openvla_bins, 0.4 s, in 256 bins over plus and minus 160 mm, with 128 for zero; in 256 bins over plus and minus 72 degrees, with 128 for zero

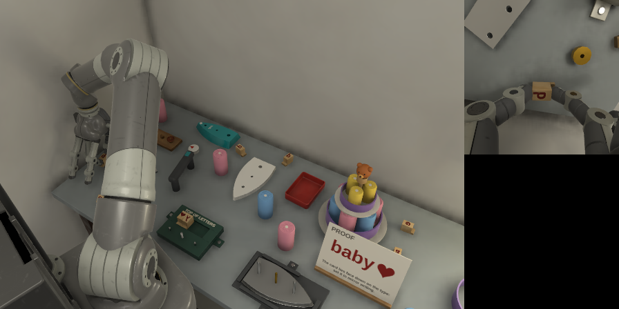R -418 3 1377, 2 75 67, -40 62 -68, 22, tips 0 -24 176, 30 114 166, 0 22 178, -30 114 166. Base. Camera 996, -5 -71 -70

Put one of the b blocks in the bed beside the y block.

153 106 77 127 129 129 13 128 128 128 128 120 133 128 128 128 128 120 133 128 128 128
